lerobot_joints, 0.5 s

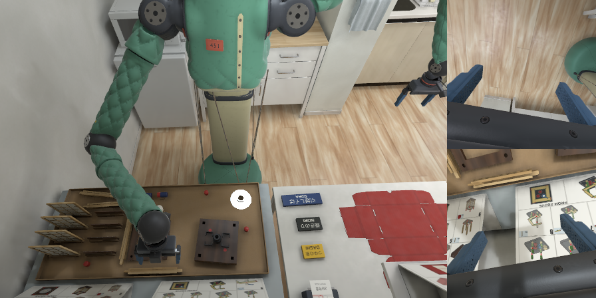R joints 41 33 -45 99 37 -100 37, 823 -222 269, 24 -13 -96, -6 99 -14, 110. L joints 26 127 -91 114 115 -28 -29, 149 848 316, 0 0 -100, 0 -100 0, 110. Torso joints 943. Base. Camera 983 24 1146, -57 -4 -82, -2 100 -3
{"right_j1.pos": 41.4, "right_j2.pos": 33.4, "right_j3.pos": -45.1, "right_j4.pos": 99.0, "right_j5.pos": 37.1, "right_j6.pos": -100.2, "right_j7.pos": 36.6, "right_grip.pos": 100, "left_j1.pos": 25.7, "left_j2.pos": 127.2, "left_j3.pos": -90.7, "left_j4.pos": 114.1, "left_j5.pos": 115.4, "left_j6.pos": -27.9, "left_j7.pos": -28.8, "left_grip.pos": 100, "t1.pos": 942.9, "forward.pos": 0.0, "left.pos": 0.0, "turn_left.pos": 0.0}

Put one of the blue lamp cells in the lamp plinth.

{"right_j1.pos": 42.9, "right_j2.pos": 45.2, "right_j3.pos": -59.1, "right_j4.pos": 107.9, "right_j5.pos": 42.5, "right_j6.pos": -89.7, "right_j7.pos": 44.9, "right_grip.pos": 100, "left_j1.pos": 25.7, "left_j2.pos": 127.2, "left_j3.pos": -90.6, "left_j4.pos": 114.1, "left_j5.pos": 115.4, "left_j6.pos": -28.0, "left_j7.pos": -28.8, "left_grip.pos": 100, "t1.pos": 942.7, "forward.pos": 0.0, "left.pos": 0.0, "turn_left.pos": 0.0}
